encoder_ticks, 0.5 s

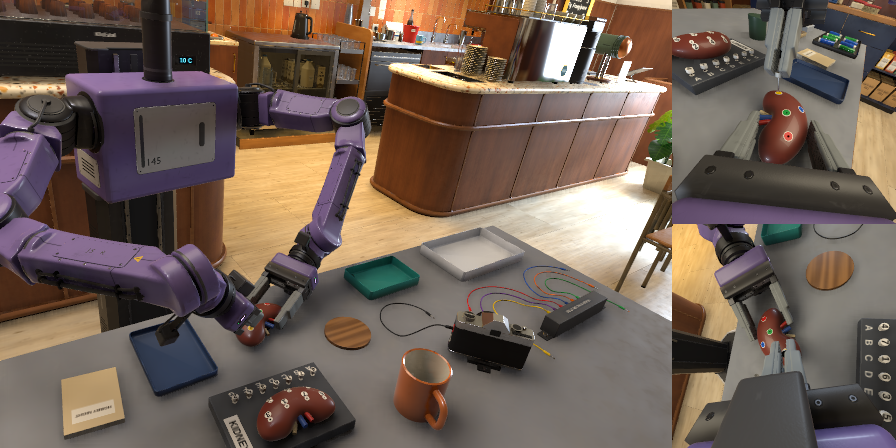R joints 69 38 117 71 82 101 88, 576 -128 68, -16 69 -71, 98 5 -17, 8. L joints 101 25 50 94 57 -20 45, 540 -67 21, 22 -89 -40, -97 -24 0, 65. Torso joints 650. Camera 1065 -541 576, -56 70 -45, 73 67 13
2828,2482,3374,2861,2980,3198,3050,8,3192,2332,2615,3116,2697,1825,2563,65,650

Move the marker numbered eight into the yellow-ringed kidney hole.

2816,2487,3379,2870,2984,3185,3051,0,3192,2331,2615,3115,2696,1827,2561,55,650
